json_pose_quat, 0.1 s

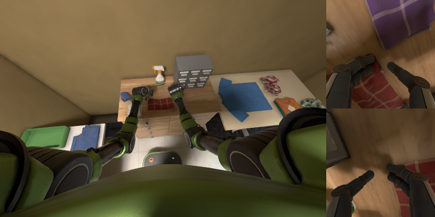R 657 -134 189, 18 -2 -98, -98 13 -18, 25, tips 0 -22 146, 12 20 147, -12 21 147. L 642 65 190, 15 -10 -98, 82 -54 17, 26, tips 0 22 146, 12 -21 147, -12 -21 147. Base. Camera 98 -5 1015, 45 -4 -89, -8 -100 0
{"right": {"position": [0.657, -0.134, 0.189], "rotation": [0.060, -0.657, 0.749, -0.067], "gripper": 0.025, "thumb": [0.000, -0.022, 0.146], "index": [0.012, 0.020, 0.147], "middle": [-0.012, 0.021, 0.147]}, "left": {"position": [0.642, 0.065, 0.190], "rotation": [0.077, 0.878, 0.471, 0.042], "gripper": 0.026, "thumb": [0.000, 0.022, 0.146], "index": [0.012, -0.021, 0.147], "middle": [-0.012, -0.021, 0.147]}, "base": [0.000, 0.000, 0.000]}

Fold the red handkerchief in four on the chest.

{"right": {"position": [0.666, -0.133, 0.193], "gripper": 0.026, "thumb": [0.000, -0.022, 0.145]}, "left": {"position": [0.652, 0.065, 0.194], "rotation": [0.077, 0.877, 0.471, 0.043], "thumb": [0.000, 0.023, 0.145]}}
